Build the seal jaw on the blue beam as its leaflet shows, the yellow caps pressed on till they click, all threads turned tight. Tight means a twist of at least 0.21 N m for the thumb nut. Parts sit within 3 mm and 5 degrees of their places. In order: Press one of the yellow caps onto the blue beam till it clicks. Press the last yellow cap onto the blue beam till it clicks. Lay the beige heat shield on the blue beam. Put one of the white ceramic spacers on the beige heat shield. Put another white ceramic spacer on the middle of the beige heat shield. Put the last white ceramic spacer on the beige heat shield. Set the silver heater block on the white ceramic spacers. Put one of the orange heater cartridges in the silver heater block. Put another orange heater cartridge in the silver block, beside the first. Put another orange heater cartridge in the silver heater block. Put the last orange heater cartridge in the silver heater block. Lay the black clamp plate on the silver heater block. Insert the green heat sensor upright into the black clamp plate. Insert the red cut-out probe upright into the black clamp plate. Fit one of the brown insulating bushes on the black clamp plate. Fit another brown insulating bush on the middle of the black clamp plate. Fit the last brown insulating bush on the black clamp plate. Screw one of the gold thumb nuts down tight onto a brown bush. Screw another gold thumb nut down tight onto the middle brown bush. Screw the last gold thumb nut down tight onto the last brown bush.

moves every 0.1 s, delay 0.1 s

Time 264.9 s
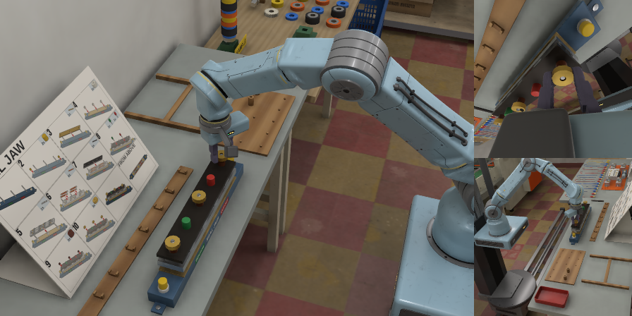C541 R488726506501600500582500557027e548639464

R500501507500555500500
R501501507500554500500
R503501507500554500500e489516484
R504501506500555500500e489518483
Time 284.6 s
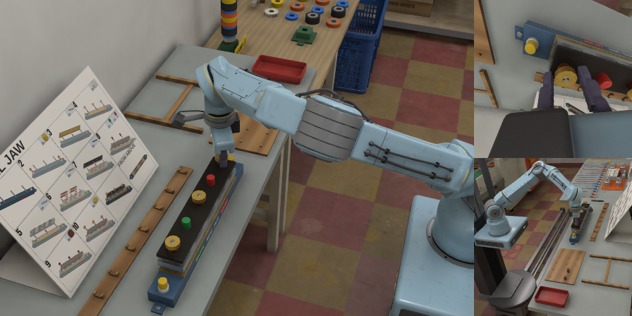C541 R490728512501600500516500401034e537657448

R494499494500445500500
R495499494500445500500e508485513
R496500493499444500500
R498500492499445500500
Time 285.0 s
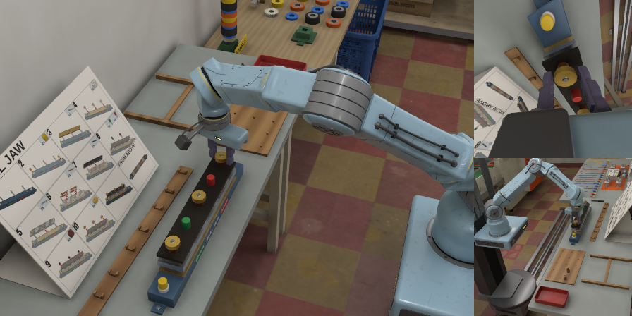C541 R487728510500600500589500454034e541649455

R500499492500445500500
R502500492500445500500
R503500492500444500500
R504500493500445500500e511487512
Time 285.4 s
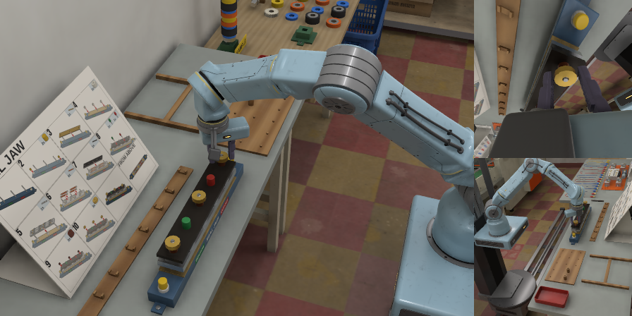C541 R487728506501600500593500536034e546642462

R506499494500446500500e511488512
R507500496500445500500e512488515
R508500498500445500500e512488517
R508500499500446500500e512489517
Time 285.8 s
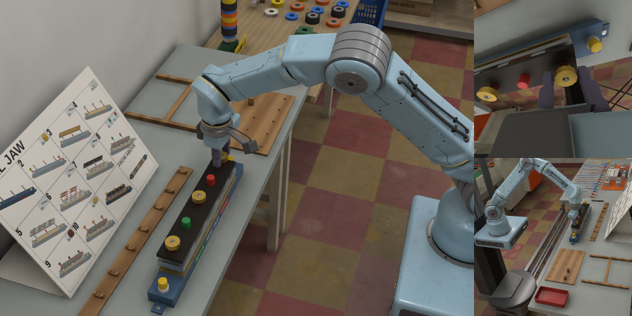C541 R489728504501600500534500594034e551636468

R508500500500444500500e512491518
R508499502500445500500e511492519
R507500504500445500500e510493520
R506500506500445501500e510495520
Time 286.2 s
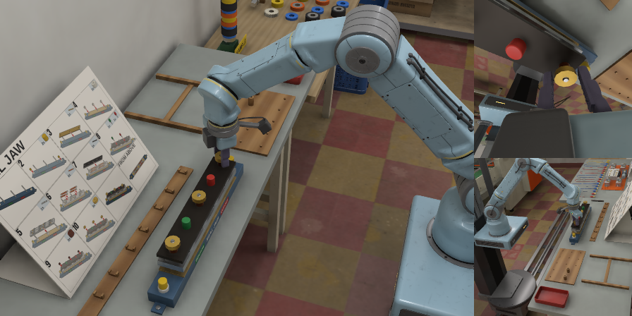C541 R493728504501600500454501589034e555632476

R505500507499445500500e509497520
R504500507500447500500
R500500507500454500500
R498500505500463500500
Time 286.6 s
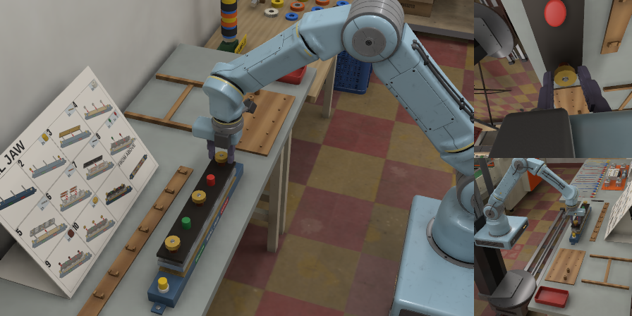C541 R495728506501600500406501534034e559631485

R498500503500478500500
hold
hold
hold
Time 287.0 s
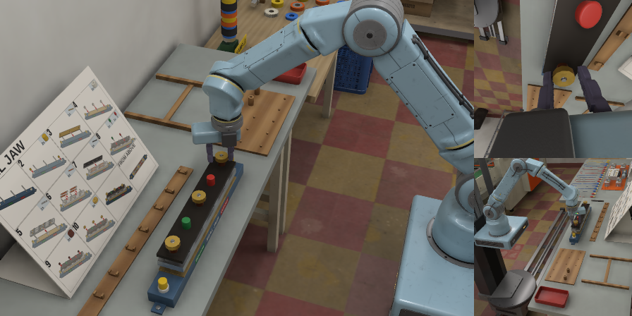C541 R494728508501600500401501489034e560631489

R500500498500515500483
R499500496500531500500
R498500494500544500500
R498500494500551500500
